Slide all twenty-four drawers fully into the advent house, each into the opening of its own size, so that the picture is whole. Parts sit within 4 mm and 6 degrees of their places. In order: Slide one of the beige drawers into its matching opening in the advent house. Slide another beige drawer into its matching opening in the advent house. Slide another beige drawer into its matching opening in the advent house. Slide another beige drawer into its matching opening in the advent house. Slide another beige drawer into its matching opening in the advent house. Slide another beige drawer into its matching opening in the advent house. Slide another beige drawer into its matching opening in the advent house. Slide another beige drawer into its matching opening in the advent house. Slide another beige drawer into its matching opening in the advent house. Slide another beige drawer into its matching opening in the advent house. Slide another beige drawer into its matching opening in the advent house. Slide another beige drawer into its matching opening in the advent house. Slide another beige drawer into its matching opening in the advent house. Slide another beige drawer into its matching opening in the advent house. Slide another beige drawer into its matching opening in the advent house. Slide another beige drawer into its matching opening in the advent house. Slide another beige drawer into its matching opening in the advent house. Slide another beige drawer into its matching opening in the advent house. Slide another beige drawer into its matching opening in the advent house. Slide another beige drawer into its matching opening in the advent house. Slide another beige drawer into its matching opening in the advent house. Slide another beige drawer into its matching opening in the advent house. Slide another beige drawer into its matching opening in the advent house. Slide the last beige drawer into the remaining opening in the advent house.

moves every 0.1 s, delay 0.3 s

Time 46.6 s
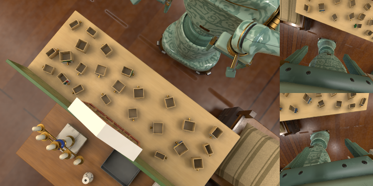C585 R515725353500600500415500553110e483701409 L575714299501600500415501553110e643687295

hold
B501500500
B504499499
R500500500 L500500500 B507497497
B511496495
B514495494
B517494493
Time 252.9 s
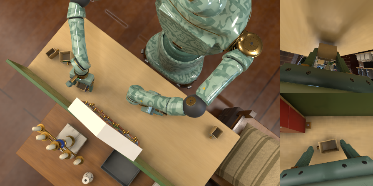C585 R429831289483591463409500540083e440763378 L533828259564571472540500592051e557749258

hold
R500500500
R500499500500500500460 L501501500500500500512
R501499500500500500460
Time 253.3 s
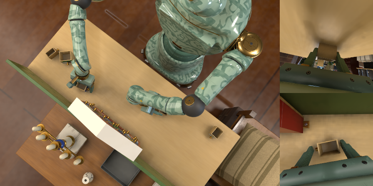C585 R428834289483591463409500540083e441764378 L533830259564571472540501592051e557751259

R500499500500500501460
R500499500500500501490
R501499500500500500490
R501497501500500500490 L500497500
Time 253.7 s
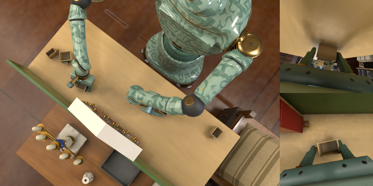C585 R428834289483591463409500540066e441764378 L533831259564571472540500592063e557751259

R500495501 L500493500
R501492502 L500487501
R502491504500499500500 L500482501
R503496506 L501478501
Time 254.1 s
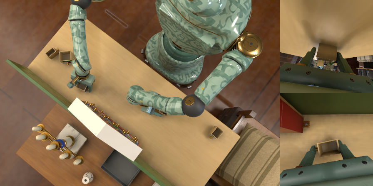C585 R429834289483591463409499540066e441764378 L533831259564571472540500592063e557751259

R504502506 L501475501
R502505504 L500477500
R501505502 L500483500
R501504501 L500490500
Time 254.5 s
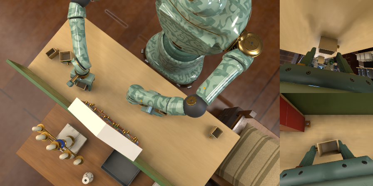C585 R429831290483591463408499540066e440763380 L533823259564571471540501592063e558744258

R500503500500500500512
R500502500
L501500500
hold
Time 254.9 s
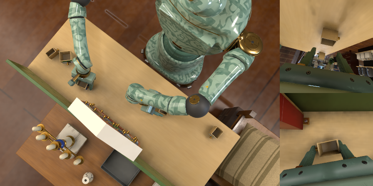C585 R430833291483591463408499540066e440764381 L533816259564571471540501592063e559738258

R500498501
R501493501
R501486502
R502478503
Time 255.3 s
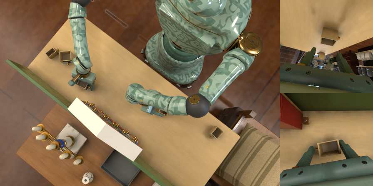C585 R430834291483591463408499540078e440764381 L534816259564571472540500592063e559738258

R502472504
R502472504
R502477504e497486504
R501487502
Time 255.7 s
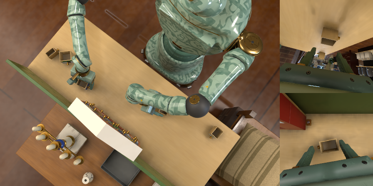C585 R430825292483591463408499540078e439760383 L533816259564571472540500592063e559738258

hold
hold
hold
R501494500500499500474 L500492500500499502500
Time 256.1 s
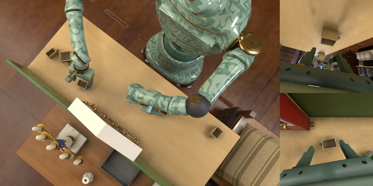C585 R431819293483591463408499540078e438756384 L534816259564571472540500592063e558738258

R501488500500501500500 L500486501499496505500
R501485499499511500500 L502487505496488513500
R501487498498522501500 L504492508493479523500
R503490496497530502500 L504497509492474528500e539487477
R504494495497534503500 L503500508492473530500e541489479
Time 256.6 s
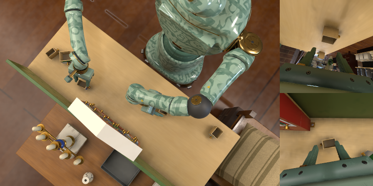C585 R431817293483591463408499540052e438755384 L533813259562573473537502593063e560735257

R504497496497536503500 L502502507491472530500e539490483
R504499497498537503500 L501503506490472529500e535491487
R504500498498537503500 L501503505489472529500e531493490
R505502498498537504500 L501503504489472530500e525497493
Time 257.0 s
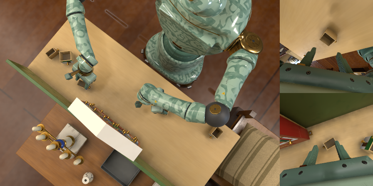C585 R431812291466589470433499574052e439753378 L535811262537591482497521598063e576728248

R505503499500536504500 L501504503488472529500
R505505500501536504500 L502505501488472529500
R505506500500533504500 L503505500488472527500
R505508500500528503500 L504506501489474524500e489514499
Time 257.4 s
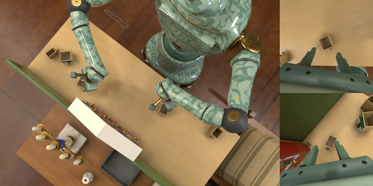C585 R433813290449586495490499599052e445750358 L535813265499596473441521578063e590725244

R503509501500518502500 L504507502492482517500e492524496
R502509501500509501500 L504508501496489510500e498526495
R501505501 L503505500498495504500e500516497
R500501500 L502502501499499501500
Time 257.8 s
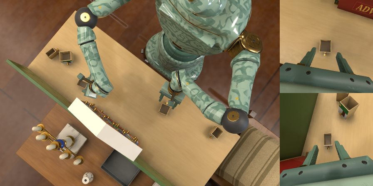C585 R435815290447583519532499595052e451750347 L537815265480587454413506549063e588727244

hold
hold
R499504501500501500500 L499504499
R497509502500502499500 L499509497e505515496
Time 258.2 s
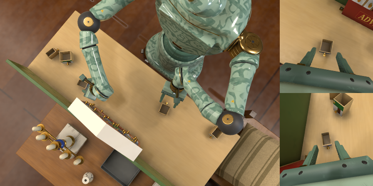C585 R435818290448582523539499592052e453751345 L538818265477583449409499540063e587735242

R496515502 L499515496501501500500e511526494
R496519502500501500500 L499519496e511530495
R496520502 L499520496e509531497
R496519502 L499518497500500500500e509530498
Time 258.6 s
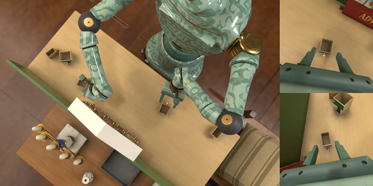C585 R434821290449583524541499591052e453753345 L537821264477583449409499541063e590741241

R497515501499500500500 L500514498e509524499
R499509501 L500510498e506517501
R500505501 L500506499e505512501
R500503501 L500503500e505510500
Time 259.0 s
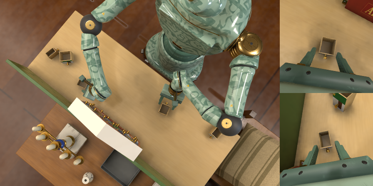C585 R432829291449583524542499591052e454758344 L537828263477583450409499541063e592751240

Le503506500
hold
hold
R500500500500500500460 L501499501500500500460
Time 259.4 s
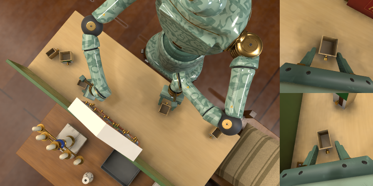C585 R432832291449583524542499591052e454760345 L536832262476583450409499541063e595757240

R500500500500500500460 L500500500500500500460
R501500501500500500465 L500500500500500500460
L500500501500500500490
R500499500 L500499501500500500490
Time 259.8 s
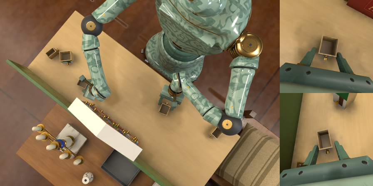C585 R432832291449583524542499591035e454760345 L537832262476583450409499541047e595757240

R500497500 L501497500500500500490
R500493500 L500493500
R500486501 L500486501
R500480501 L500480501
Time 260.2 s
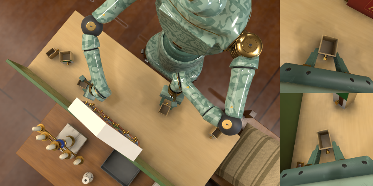C585 R432832291449583524542499591035e454759345 L537831262476583450409499541047e595757240

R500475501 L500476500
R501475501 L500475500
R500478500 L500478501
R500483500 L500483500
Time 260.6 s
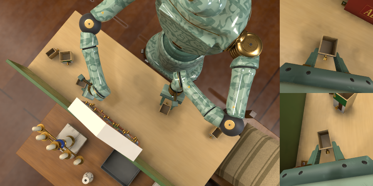C585 R432824291449583524541499591036e452755346 L536823262476583450409499541047e596752239

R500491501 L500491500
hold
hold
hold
